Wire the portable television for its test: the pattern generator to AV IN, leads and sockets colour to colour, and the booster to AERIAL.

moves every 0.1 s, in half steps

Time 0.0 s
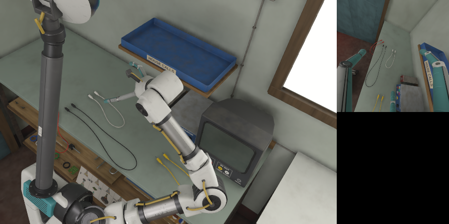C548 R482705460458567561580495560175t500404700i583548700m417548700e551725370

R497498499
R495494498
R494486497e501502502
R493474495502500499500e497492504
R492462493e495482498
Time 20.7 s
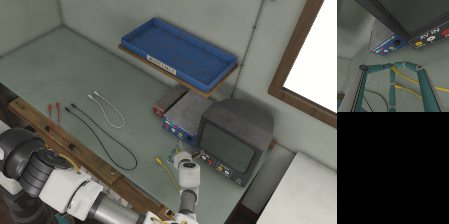C548 R536797462494559580505580441007t500491698i510504699m489504698e518714326

R518498488502546499500i491499497
R518500488502546499500
R518502488502544499500e491514487
R519508485502546499500t499500500e492520493
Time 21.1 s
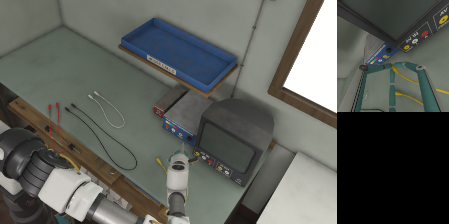C548 R542798459517558579489581443007t500491698i510504699m489504698e517713323

R519514481502546499500i490498497
R523518479502546499500
R522522477503544501500
R523528479501540502500
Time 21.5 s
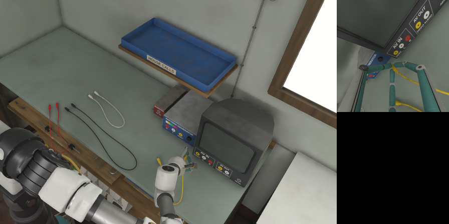C548 R547802455538558572474582448008t500491698i510504699m489504698e516717323

R522532486500534500500
R520534499500522500500
R516532509500512500500
R510520510
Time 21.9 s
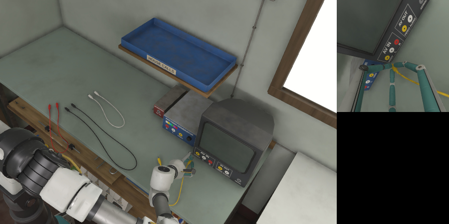C548 R552808454548558566465581454008t500491698i510504699m489504698e515724326

hold
hold
Rm509499497
hold
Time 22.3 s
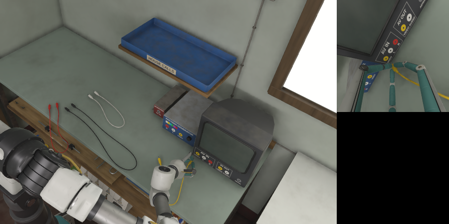C548 R553809454549558565465581454008t500491698i510504699m489504698e515725327

hold
hold
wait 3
R509494513
R518492525t500501500i488498496m511497496
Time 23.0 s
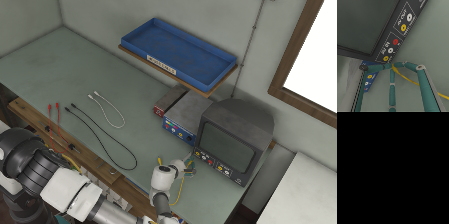C548 R553809455549558565465581454008t500491698i510504699m489504698e515725328

R521490532498498501500
R519492528
R513494520m512497496
R504500512
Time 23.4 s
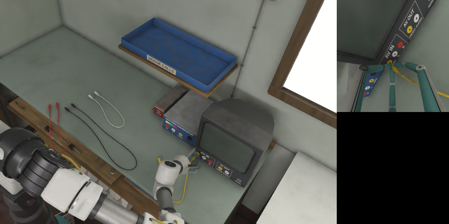C548 R557808460548559565465581453007t500492698i510504699m490504698e516726331

R499502507
R498502505
R500500504m511498496
R501498506
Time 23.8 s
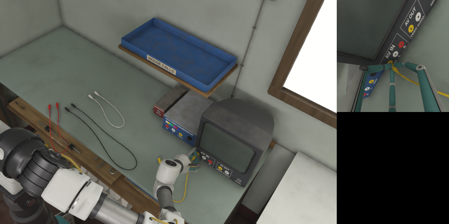C548 R557809461548559565465581453007t500492698i510504699m490504698e516728333

hold
R500496504498500496500
R498496505491500487500
R495496507482500475500
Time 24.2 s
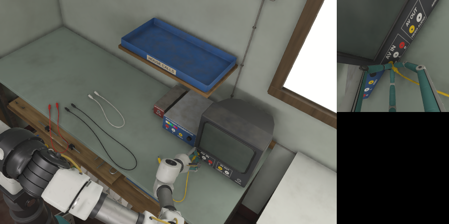C548 R558809462549559564467581451007t500492698i510504699m490504698e517728334

R494496510476502467500
R494496510476502467500
R498496505491500487500
R504496503508500511500
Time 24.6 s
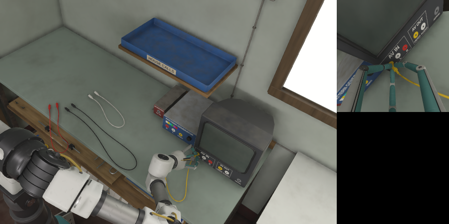C548 R558809463559557557480579442007t500492698i510505699m489505698e517731339

R508496498521500527500
R507496496524500532500
R505496497519500524500i489497496
hold
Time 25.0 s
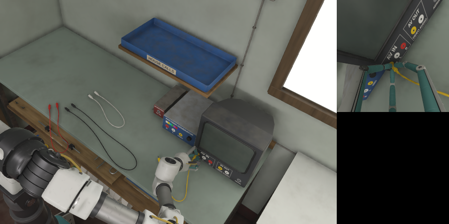C548 R559809462549559564466581451007t500492698i510505699m489505698e517728334

hold
R499496503
hold
hold
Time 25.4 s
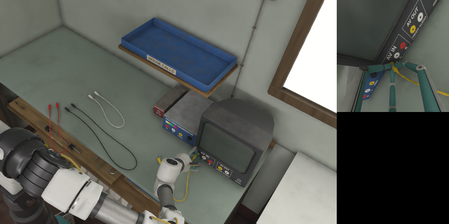C548 R559809462548559565465581453007t500492698i510505699m490505698e516728334

Ri494498498m505499498
Ri499500500m500500501
Rt500499500i501500500m499500500
Rt500498500i501501500m499501500
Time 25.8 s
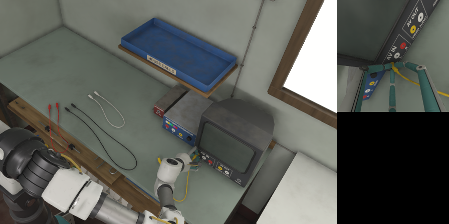C548 R559809463548559565465581453010t500491698i511505699m488505699e516728334

Rt500497500i502501500m499501499
Rt500496500i502502500m498501500
Rt500496500i503502500m498501500
Rt500495500m498502500
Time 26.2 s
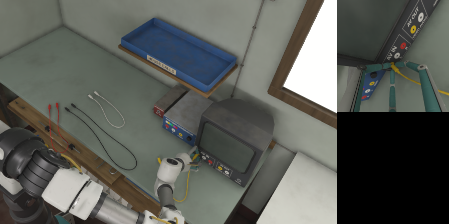C548 R559809463548559565465581453017t500486698i514507699m486507698e516728334

Rt500496501m499502501
Rt500497501i501501501
R497498499
R497498499
R496502497502500499500t500498501
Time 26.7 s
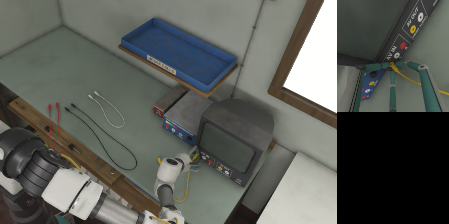C548 R559809463548559565465581453021t500483699i516508700m485508699e516728334

R492504493506500494500
R489508488511502492500
R484510483515502490500
R482512483515502490500
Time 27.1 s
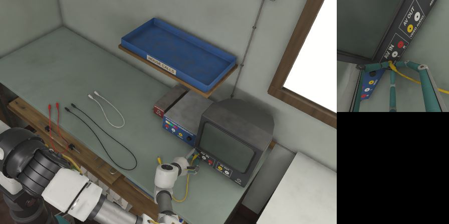C548 R557811461552552568469585459022t500482700i516508700m485508699e514731332

R484512483514500488500
R487508489510500490500
hold
R495498498
